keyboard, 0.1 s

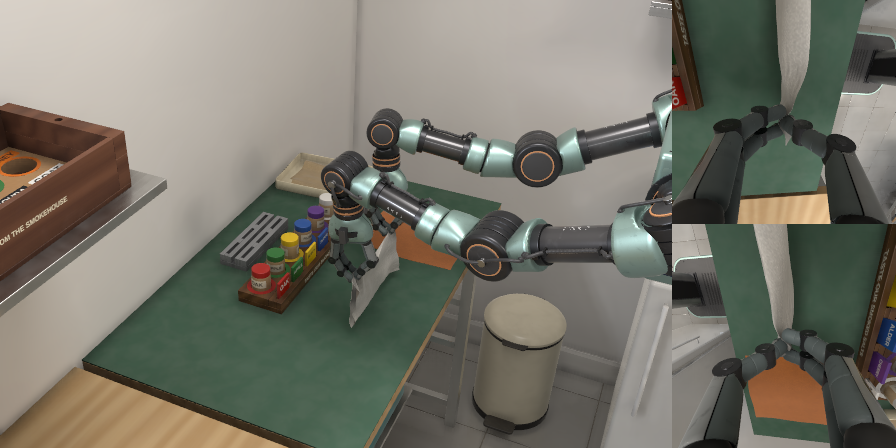R 135 966 1499, 8 99 -10, -91 11 41, 0, tips 0 -5 142, 12 6 145, -12 5 144. L 57 966 1326, 11 99 1, 91 -10 -41, 0, tips 0 4 142, 12 -6 145, -12 -7 144. Base. Camera 1106, 1 54 84, 100 -2 0

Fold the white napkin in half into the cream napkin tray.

R> r3 L> r2
